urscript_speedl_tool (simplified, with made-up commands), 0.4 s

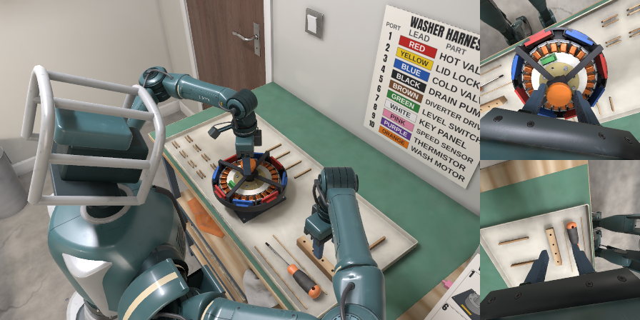R 146 721 487, -1 100 1, -83 0 -56, 46. L -31 735 793, 0 100 0, 5 0 100, 53. Base. Camera 878, -5 67 74, 100 7 0

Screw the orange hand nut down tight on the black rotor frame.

right: speedl(in_tool([0.000, 0.000, 0.000, 0.00, 0.00, 0.00]), a=5)
right: rq_move(149)
left: speedl(in_tool([0.002, 0.006, 0.001, -0.01, 0.01, -2.13]), a=5)
left: rq_move(132)
set_base([0.000, 0.000, 0.000])
